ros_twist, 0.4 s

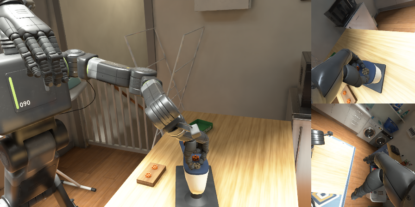R 442 -154 1358, 0 0 -100, 100 0 0, 96, tips 15 -12 123, 21 106 124, 4 106 125, -13 107 122, -28 104 102. L 591 181 1017, 1 0 -100, -26 -96 0, 14, tips 15 -27 124, 15 -65 126, 6 -45 62, -10 -43 56, -22 -42 51. Base. Camera 949 -421 1480, -60 72 -35, 78 62 -6

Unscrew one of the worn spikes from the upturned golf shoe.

right_twist: {linear: {x: -0.001, y: 0.002, z: 0.001}, angular: {x: 0.00, y: 0.00, z: 0.00}}
right_gripper: {position: 0.096}
right_thumb: {thumb_x: 0.000, thumb_y: 0.000, thumb_z: 0.000}
right_index: {index_x: 0.000, index_y: 0.000, index_z: 0.000}
right_middle: {middle_x: 0.000, middle_y: 0.000, middle_z: 0.000}
right_ring: {ring_x: 0.000, ring_y: 0.000, ring_z: 0.000}
right_little: {little_x: 0.000, little_y: 0.000, little_z: 0.000}
left_twist: {linear: {x: 0.000, y: 0.000, z: 0.002}, angular: {x: 0.01, y: 0.02, z: -2.02}}
left_gripper: {position: 0.015}
left_thumb: {thumb_x: 0.000, thumb_y: 0.000, thumb_z: 0.000}
left_index: {index_x: 0.000, index_y: 0.000, index_z: 0.000}
left_middle: {middle_x: 0.000, middle_y: 0.003, middle_z: 0.012}
left_ring: {ring_x: 0.001, ring_y: 0.007, ring_z: 0.012}
left_little: {little_x: -0.001, little_y: 0.005, little_z: 0.010}
cmd_vel: {linear: {x: 0.000, y: 0.000}, angular: {z: 0.000}}
